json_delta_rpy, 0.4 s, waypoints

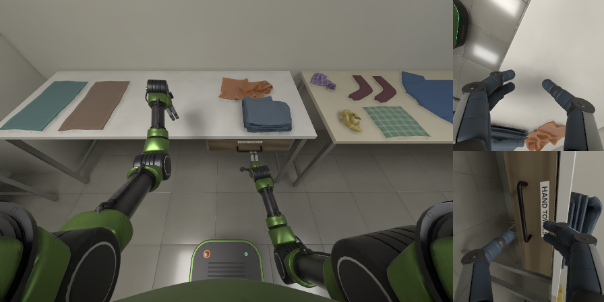R 625 -155 737, 93 1 -37, 37 0 93, 49, tips 0 -33 146, 12 32 147, -12 32 147. L 798 303 931, 11 -9 -99, 90 44 6, 44, tips 0 31 146, 12 -30 147, -12 -30 147. Base. Head 0 55. Camera 107 1 1552, 57 0 -82, 0 -100 0

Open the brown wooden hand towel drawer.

{"right": {"position": {"x": 35.2, "y": -0.6, "z": -24.3}, "rotation": {"roll": 0.0, "pitch": -4.4, "yaw": 0.0}, "grip": 0.29, "thumb": {"thumb_x": 0.0, "thumb_y": 5.8, "thumb_z": -1.1}, "index": {"index_x": 0.0, "index_y": -5.4, "index_z": -0.8}, "middle": {"middle_x": 0.0, "middle_y": -5.2, "middle_z": -1.1}}, "left": {"position": {"x": -0.5, "y": 0.3, "z": -0.3}, "thumb": {"thumb_x": 0.0, "thumb_y": -0.5, "thumb_z": 0.0}, "index": {"index_x": 0.0, "index_y": 0.4, "index_z": -0.1}, "middle": {"middle_x": 0.0, "middle_y": 0.7, "middle_z": -0.1}}, "head": {"pan": -0.2, "tilt": 0.0}}
